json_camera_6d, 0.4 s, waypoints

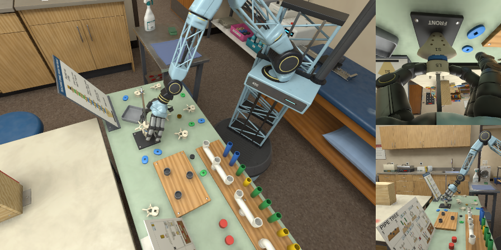R -226 9 1027, -55 74 38, 50 66 -56, 47, tips 0 -38 160, 30 94 176, 0 33 161, -30 94 176. Base. Camera 934, 8 -62 -78
{"arm": {"position": [-0.226, 0.009, 1.027], "rotation": [0.670, 0.121, 0.732, 0.496, 0.661, -0.563], "gripper": 0.047, "thumb": [0.000, -0.038, 0.160], "index": [0.030, 0.094, 0.176], "middle": [0.000, 0.033, 0.161], "ring": [-0.030, 0.094, 0.176]}, "base": [0.000, 0.000, 0.000]}

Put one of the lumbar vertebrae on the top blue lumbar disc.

{"arm": {"position": [-0.226, 0.010, 1.027], "rotation": [0.669, 0.122, 0.733, 0.496, 0.661, -0.563], "gripper": 0.033, "thumb": [0.000, -0.034, 0.159], "index": [0.030, 0.094, 0.176], "middle": [0.000, 0.027, 0.159], "ring": [-0.030, 0.095, 0.176]}, "base": [0.001, 0.000, 0.001]}
